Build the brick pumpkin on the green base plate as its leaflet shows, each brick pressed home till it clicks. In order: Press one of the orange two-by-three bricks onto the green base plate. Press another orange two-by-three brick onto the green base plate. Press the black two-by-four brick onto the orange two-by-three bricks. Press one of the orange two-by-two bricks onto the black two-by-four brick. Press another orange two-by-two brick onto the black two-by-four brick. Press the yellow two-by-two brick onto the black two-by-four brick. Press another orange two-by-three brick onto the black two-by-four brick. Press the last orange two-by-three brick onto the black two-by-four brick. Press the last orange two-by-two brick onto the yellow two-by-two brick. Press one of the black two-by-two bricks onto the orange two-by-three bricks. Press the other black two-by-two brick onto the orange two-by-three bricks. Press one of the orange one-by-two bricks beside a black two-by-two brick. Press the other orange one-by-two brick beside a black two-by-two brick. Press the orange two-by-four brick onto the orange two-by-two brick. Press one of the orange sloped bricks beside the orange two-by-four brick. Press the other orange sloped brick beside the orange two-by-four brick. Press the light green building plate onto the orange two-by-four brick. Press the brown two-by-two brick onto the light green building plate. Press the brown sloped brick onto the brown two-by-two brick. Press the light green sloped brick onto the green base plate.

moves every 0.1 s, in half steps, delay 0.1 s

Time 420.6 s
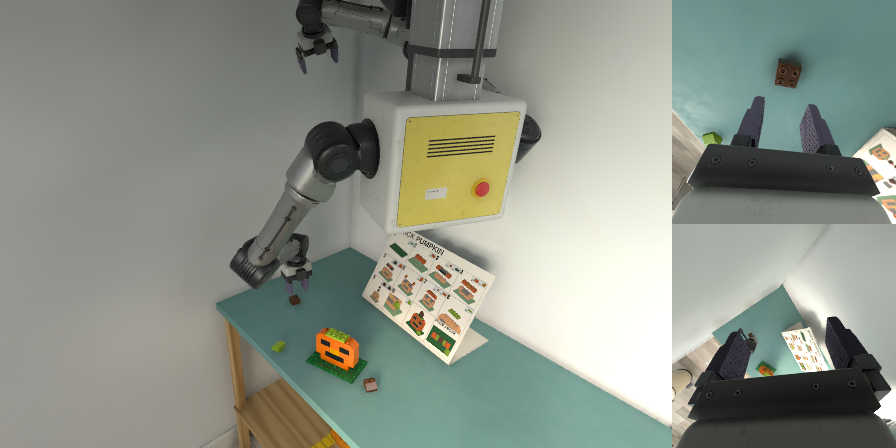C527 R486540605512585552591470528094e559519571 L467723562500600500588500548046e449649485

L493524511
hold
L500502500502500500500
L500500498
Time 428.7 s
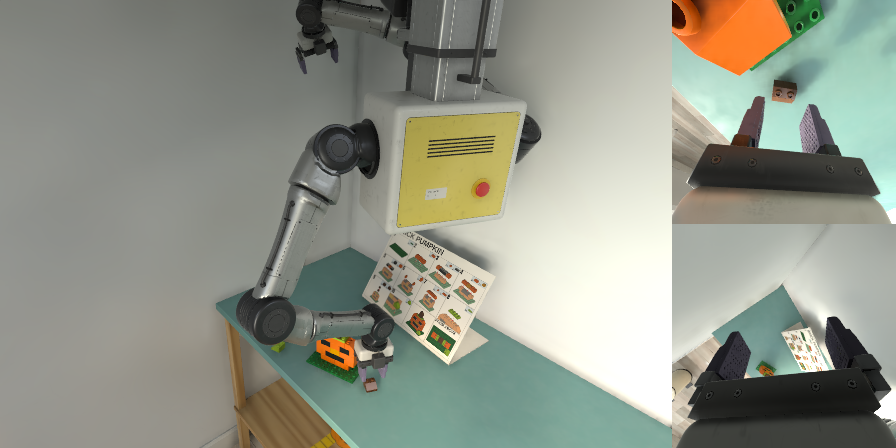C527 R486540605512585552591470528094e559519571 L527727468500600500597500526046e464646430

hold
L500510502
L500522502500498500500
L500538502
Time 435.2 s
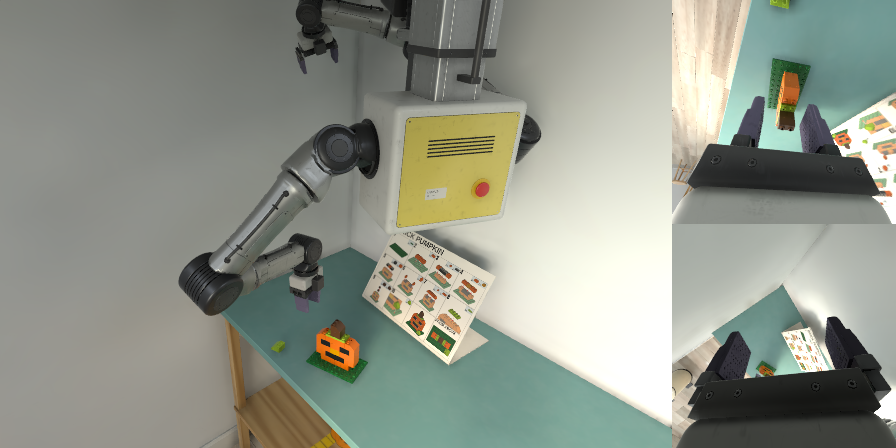C527 R486540605512585552591470528094e559519571 L479692500506600497551500586046e436629433

L390550538495500491500
L409580531497500492500
L431602523497498494500
L459616512497498494500
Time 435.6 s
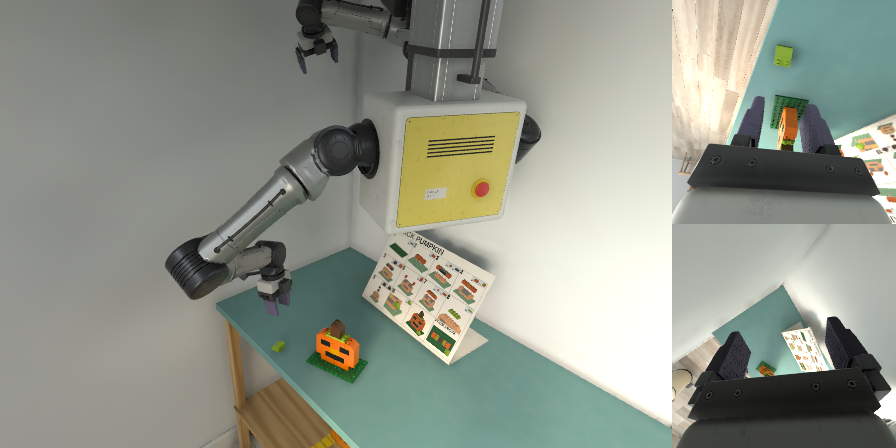C527 R486540605512585552591470528094e559519571 L458704507512599493551500586046e428624439

L477614508496500496500
L492588503
L498558500500500500500
L500528498
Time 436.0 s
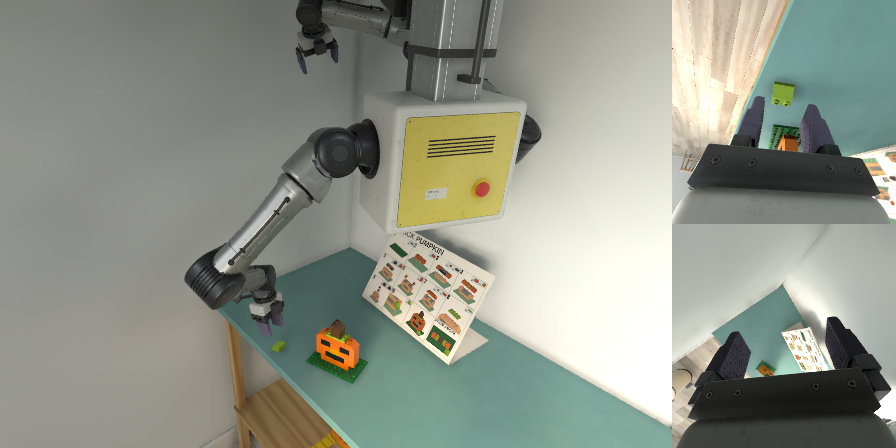C527 R486540605512585552591470528094e559519571 L453724508515598491551500586046e435634444

hold
hold
hold
L500510500
L500520502
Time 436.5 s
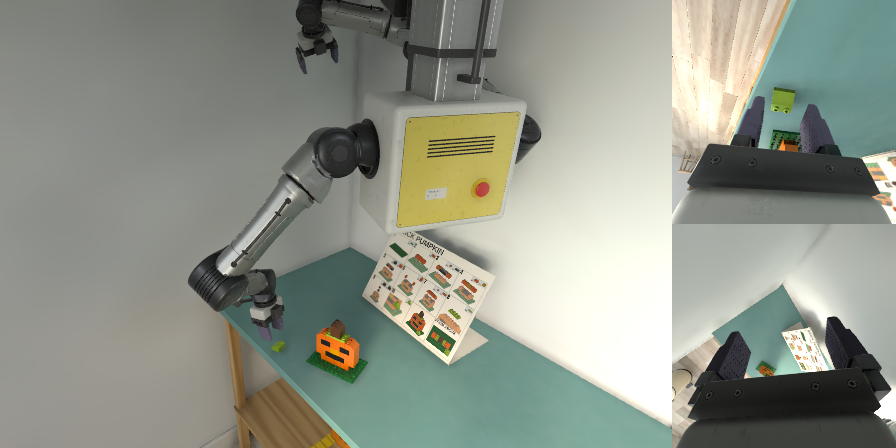C527 R486540605512585552591470528094e559519571 L453726508515598491551500586046e437636445

L500536502
L500546502
L502544500
L502530500
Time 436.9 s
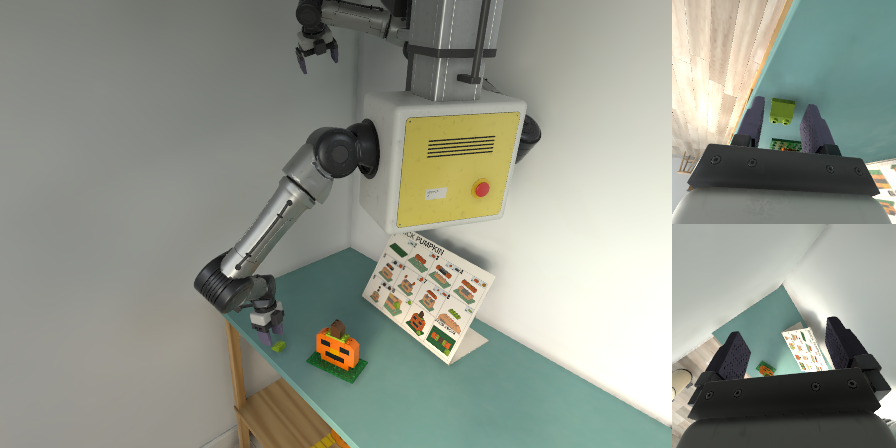C527 R486540605512585551591470528094e559519571 L453733509515598491550500586046e440639447

L498514500
L498504500
hold
L502500500500500500460
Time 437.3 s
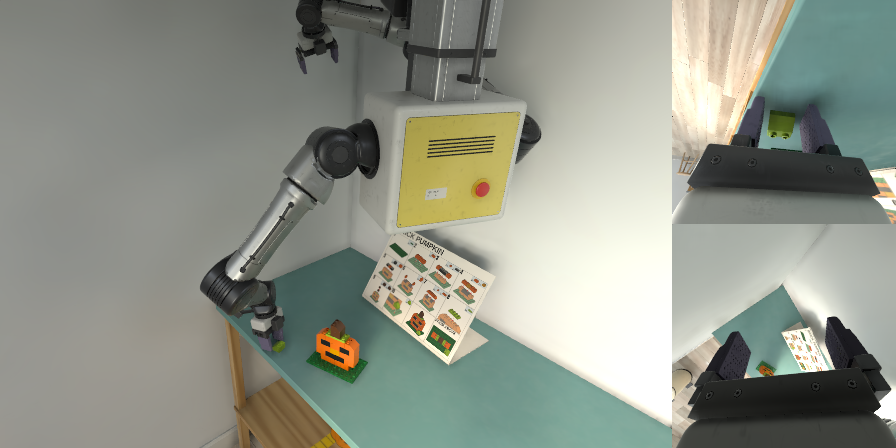C527 R486540605512585552591470528094e559519571 L453737509515599491551500586046e441641448

L500500500500500500460
L500500500500500500460
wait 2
L500500500500500500461
hold
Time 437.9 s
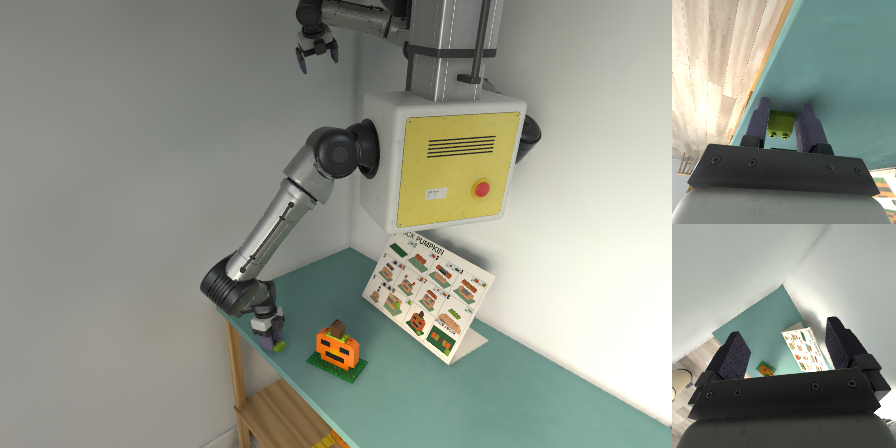C527 R486540605512585552591470528094e559519571 L453737509515599491551500586031e441641448

hold
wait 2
L500482500500504500500
L500460500500512500500
L498424498500530500500
